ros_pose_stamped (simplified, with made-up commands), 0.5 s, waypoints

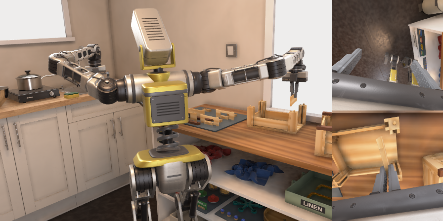R 82 -700 181, 0 0 -100, -73 -69 0, 6. L 463 275 251, 0 0 -100, 0 -100 0, 110. Base. Camera -1210 226 509, 95 -19 -25, -21 -98 -6
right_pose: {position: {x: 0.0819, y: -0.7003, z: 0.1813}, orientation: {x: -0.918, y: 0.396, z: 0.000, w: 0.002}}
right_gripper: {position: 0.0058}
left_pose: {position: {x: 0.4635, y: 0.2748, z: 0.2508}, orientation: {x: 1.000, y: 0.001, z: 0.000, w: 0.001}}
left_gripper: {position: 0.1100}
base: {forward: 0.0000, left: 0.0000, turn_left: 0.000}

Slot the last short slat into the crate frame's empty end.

right_pose: {position: {x: 0.0654, y: -0.7215, z: 0.1692}, orientation: {x: -0.898, y: 0.440, z: 0.002, w: 0.000}}
right_gripper: {position: 0.0000}
left_pose: {position: {x: 0.4634, y: 0.2749, z: 0.2509}, orientation: {x: 1.000, y: 0.001, z: 0.000, w: 0.000}}
base: {forward: -0.0002, left: 0.0000, turn_left: 0.000}
